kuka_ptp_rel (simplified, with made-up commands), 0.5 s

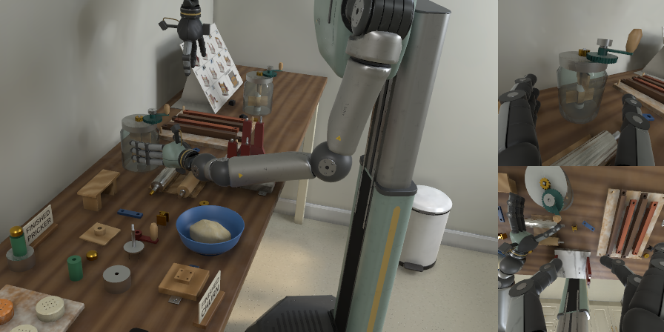R joints 119 42 -119 116 -73 14 -98, 478 -223 317, 0 -1 -100, -20 -98 1, 59, tips 0 -39 145, 23 103 129, 0 38 147, -23 102 129. L joints 7 5 -26 74 -27 9 91, 578 -100 110, 61 -78 -9, -79 -62 0, 126, tips 0 76 145, 23 -74 147, 0 -74 147, -23 -74 146. Torso joints 925. Base. Camera 475 1311 792, -11 -88 -47, -99 10 6

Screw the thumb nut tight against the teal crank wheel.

R: PTP_REL {A1 -0.08, A2 -0.05, A3 -0.06, A4 -0.30, A5 0.02, A6 0.04, A7 -0.25}
R: GRIP(59.5)
L: PTP_REL {A1 -7.36, A2 5.52, A3 3.49, A4 14.63, A5 -2.25, A6 -4.26, A7 4.23}
